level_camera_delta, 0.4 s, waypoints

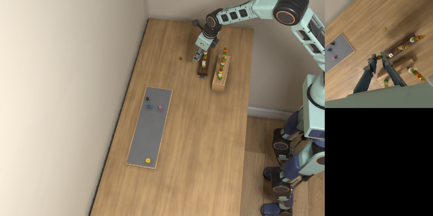R 120 1325 1190, -23 96 14, 53 0 85, 17. Base. Camera 1468, -3 83 56, 100 3 0

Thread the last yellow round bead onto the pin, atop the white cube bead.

R531499534500508499498 B500500500
